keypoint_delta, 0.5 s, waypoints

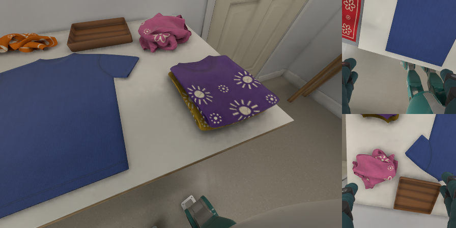R -95 -44 427, 0 100 0, -83 0 -56, 126, tips 0 -75 146, 12 74 147, -12 74 147. L -347 -80 2, -1 100 0, 82 1 57, 126, tips 0 75 145, 12 -74 147, -12 -74 147. Base. Head -34 55. Camera 1032, 0 82 57, 100 0 0

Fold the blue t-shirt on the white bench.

R500499499500500501500501501 L500500499500499501500499501 B504585453
